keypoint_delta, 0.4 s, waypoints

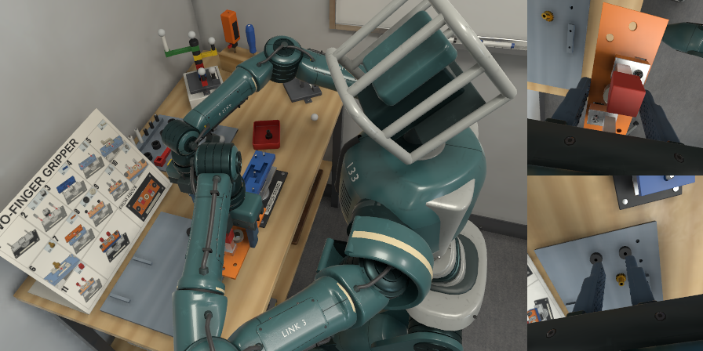R -231 793 632, 1 100 0, 94 -1 -35, 26. L -122 683 449, -1 100 0, 94 0 -35, 57. Base. Camera 931, -8 75 66, 99 10 0

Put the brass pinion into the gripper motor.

R462557417499500499499501499 L500499500491501504509501497
